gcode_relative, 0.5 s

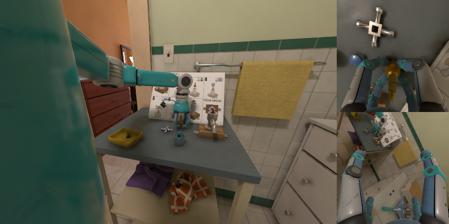R 382 -350 473, 42 82 -40, 91 -41 11, 126, tips 0 -73 123, 72 0 123, 0 72 123, -72 0 123. L 477 455 17, -1 0 -100, -22 98 0, 24, tips 0 19 123, 19 0 123, 0 -19 123, -19 0 122. Head 55 19. Camera 131 76 266, 55 77 -33, 81 -58 0

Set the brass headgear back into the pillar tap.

T2 G91 G1 X2.1 Y-4.2 Z37.8 A0.0 B0.1 C1.5 S9.2
T2 M100 (middle) 0.0 0.9 -0.6
T2 M100 (ring) 1.6 0.0 0.0
